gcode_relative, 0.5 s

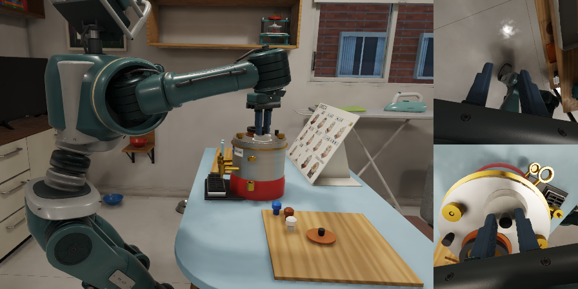R 484 -201 227, 0 -1 -100, -100 -6 0, 25. L 402 401 192, 0 0 -100, 35 -94 0, 34. Base. Camera -229 -949 428, 56 79 -24, 82 -58 2

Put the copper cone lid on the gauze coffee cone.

T1 G91 G1 X-6.4 Y-30.2 Z14.9 A0.5 B0.0 C0.0 S29.6
